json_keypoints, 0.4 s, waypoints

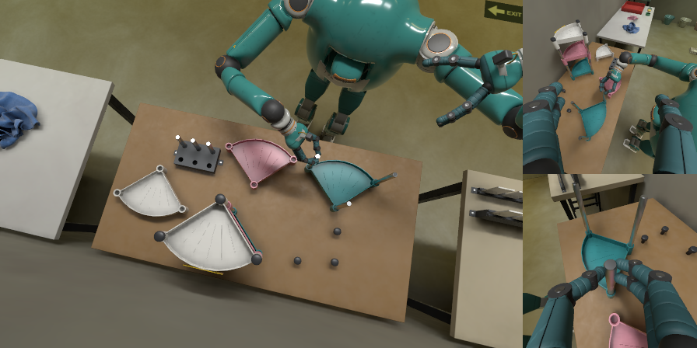R 482 27 208, 12 77 -63, 99 -14 1, 11, tips 0 -14 145, 12 15 147, -12 13 146. L 347 206 578, 41 -70 -58, -86 -51 0, 126, tips 0 75 145, 12 -74 147, -12 -74 147. Base. Camera 817 -18 1208, -19 -10 -98, -41 91 -1
{"right": {"points": [467.4, -64.7, 284.1, 466.4, 29.6, 208.3, 497.3, 25.1, 208.7], "thumb": [0.0, -14.2, 145.3], "index": [11.5, 15.1, 146.7], "middle": [-11.5, 13.1, 146.4]}, "left": {"points": [297.1, 290.1, 647.5, 283.6, 168.9, 577.8, 409.7, 242.7, 578.1], "thumb": [0.0, 75.1, 145.4], "index": [11.5, -74.1, 146.5], "middle": [-11.5, -74.1, 146.5]}, "base": [0.0, 0.0, 0.000]}

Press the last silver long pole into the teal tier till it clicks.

{"right": {"points": [467.6, -65.3, 278.3, 465.7, 29.2, 202.5, 498.4, 24.4, 202.9], "thumb": [0.0, -15.9, 145.3], "index": [11.5, 16.6, 146.7], "middle": [-11.5, 14.8, 146.4]}, "left": {"points": [297.1, 290.1, 647.4, 283.6, 168.9, 577.7, 409.7, 242.7, 578.0]}}
